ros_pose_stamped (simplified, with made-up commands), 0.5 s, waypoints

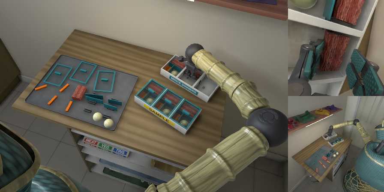R 909 -452 51, 38 -20 -90, 79 -44 43, 55. Base. Camera 43 -258 954, 58 5 -82, 16 -99 5
pose: {position: {x: 0.9089, y: -0.4522, z: 0.0512}, orientation: {x: 0.840, y: 0.495, z: 0.114, w: 0.188}}
gripper: {position: 0.0546}
base: {forward: 0.0000, left: 0.0000, turn_left: 0.000}

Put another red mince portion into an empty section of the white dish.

pose: {position: {x: 0.9106, y: -0.4531, z: 0.0506}, orientation: {x: 0.841, y: 0.496, z: 0.113, w: 0.185}}
